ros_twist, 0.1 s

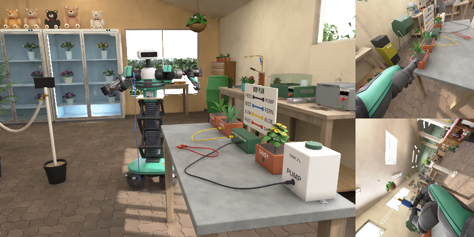R 606 -18 1230, 21 92 34, 97 -24 5, 0, tips 17 36 107, 19 52 109, 7 45 62, -11 44 56, -22 42 50. L 437 456 1098, 31 -21 -93, -57 -82 0, 0, tips 65 -96 80, 22 -56 84, 5 -57 88, -12 -53 84, -29 -50 73. Base. Camera 2640 440 1324, -98 -5 -21, -5 100 -2

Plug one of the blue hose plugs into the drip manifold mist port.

right_twist: {linear: {x: 0.006, y: -0.003, z: 0.046}, angular: {x: -0.09, y: 0.05, z: -0.02}}
right_gripper: {position: 0.001}
right_thumb: {thumb_x: 0.000, thumb_y: 0.000, thumb_z: 0.000}
right_index: {index_x: 0.000, index_y: 0.000, index_z: 0.000}
right_middle: {middle_x: 0.000, middle_y: 0.000, middle_z: 0.000}
right_ring: {ring_x: 0.000, ring_y: 0.000, ring_z: 0.000}
right_little: {little_x: 0.000, little_y: 0.000, little_z: 0.000}
left_twist: {linear: {x: 0.000, y: 0.000, z: 0.000}, angular: {x: 0.00, y: 0.00, z: 0.00}}
left_gripper: {position: 0.000}
left_thumb: {thumb_x: 0.000, thumb_y: 0.000, thumb_z: 0.000}
left_index: {index_x: 0.000, index_y: 0.000, index_z: 0.000}
left_middle: {middle_x: 0.000, middle_y: 0.000, middle_z: 0.000}
left_ring: {ring_x: 0.000, ring_y: 0.000, ring_z: 0.000}
left_little: {little_x: 0.000, little_y: 0.000, little_z: 0.000}
cmd_vel: {linear: {x: 0.000, y: 0.000}, angular: {z: 0.00}}
